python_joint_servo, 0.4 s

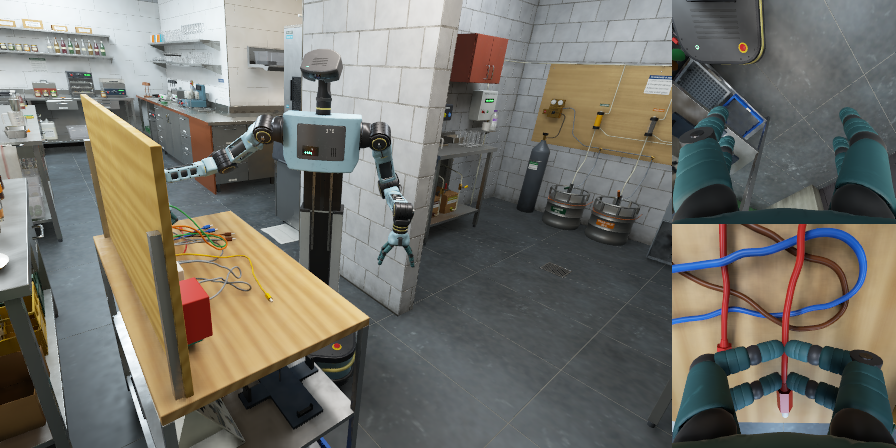R joints -30 45 46 75 58 -85 5, 224 -649 874, 8 7 -99, 68 -74 0, 0, tips 19 -7 110, 19 8 109, -19 9 109, -19 -9 109. L joints -29 14 14 122 19 -96 -94, 272 339 835, 0 0 -100, 0 100 0, 112, tips 19 66 131, 19 -66 131, -19 -66 131, -19 66 131. Torso joints 809. Base. Camera 1600 129 1540, -92 -3 -39, -6 100 5
right.servo_j([-0.527, 0.785, 0.801, 1.313, 1.018, -1.489, 0.082])
right.gripper.move(0.000)
right.move_thumb(0.019, -0.007, 0.110)
right.move_index(0.019, 0.008, 0.109)
right.move_middle(-0.019, 0.009, 0.109)
right.move_ring(-0.019, -0.009, 0.109)
left.servo_j([-0.501, 0.248, 0.239, 2.126, 0.328, -1.667, -1.637])
left.gripper.move(0.112)
left.move_thumb(0.019, 0.066, 0.131)
left.move_index(0.019, -0.066, 0.131)
left.move_middle(-0.019, -0.066, 0.131)
left.move_ring(-0.019, 0.066, 0.131)
torso.move(0.809)
base.move(0.000, 0.000, 0.000)

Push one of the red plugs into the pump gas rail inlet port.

right.servo_j([-0.887, 0.542, 1.111, 1.723, 1.000, -1.601, 0.003])
right.move_thumb(0.019, 0.008, 0.094)
right.move_index(0.019, -0.014, 0.086)
right.move_middle(-0.019, -0.013, 0.086)
right.move_ring(-0.019, 0.013, 0.087)
left.servo_j([-0.501, 0.248, 0.240, 2.125, 0.329, -1.667, -1.638])
